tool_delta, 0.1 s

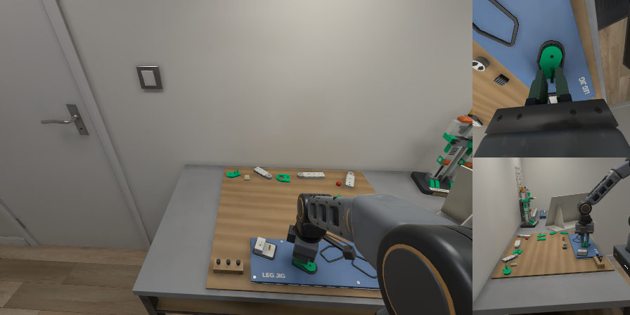R 184 566 338, 0 100 -1, -36 -1 -93, 17. Base. Camera 622, 0 57 82, 100 0 0

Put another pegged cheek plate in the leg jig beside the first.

R491491467502499514523
